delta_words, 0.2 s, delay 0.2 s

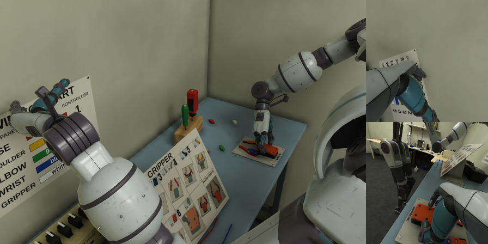R 366 837 1137, 26 95 -19, -54 -2 -84, 28, tips 25 25 134, 25 90 135, 8 56 79. L -366 373 733, -14 -9 99, 90 -43 9, 119, tips 21 14 152, 30 -130 154, 6 -130 154. Base. Camera 868, 0 52 85, 100 0 0

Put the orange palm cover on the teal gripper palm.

R up 2 tipaway 0 close 15t500508498i501492498m500500501 L up 1 away 1t500500500 B500500500
